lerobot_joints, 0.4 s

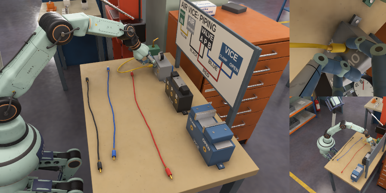R joints -24 32 71 -29 39 42, 672 232 57, 54 -2 -84, 84 -2 54, 36, tips 0 29 103, 22 12 146, -22 12 146. Torso joints 106. Base. Camera 342 -771 711, 22 73 -64, 96 -28 1
{"j1.pos": -24.2, "j2.pos": 32.1, "j3.pos": 70.8, "j4.pos": -29.2, "j5.pos": 38.6, "j6.pos": 42.3, "grip.pos": 26, "thumb_x.pos": 0.0, "thumb_y.pos": 28.8, "thumb_z.pos": 102.8, "index_x.pos": 21.9, "index_y.pos": 11.8, "index_z.pos": 146.3, "middle_x.pos": -21.6, "middle_y.pos": 12.4, "middle_z.pos": 146.4, "t1.pos": 106.5, "forward.pos": 0.0, "left.pos": 0.0, "turn_left.pos": 0.0}

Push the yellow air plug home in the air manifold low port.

{"j1.pos": -25.4, "j2.pos": 29.2, "j3.pos": 77.3, "j4.pos": -32.6, "j5.pos": 36.1, "j6.pos": 46.9, "grip.pos": 25, "thumb_x.pos": 0.0, "thumb_y.pos": 28.7, "thumb_z.pos": 102.8, "index_x.pos": 22.2, "index_y.pos": 11.7, "index_z.pos": 146.9, "middle_x.pos": -22.0, "middle_y.pos": 12.5, "middle_z.pos": 146.5, "t1.pos": 106.5, "forward.pos": -0.2, "left.pos": 0.0, "turn_left.pos": 0.0}
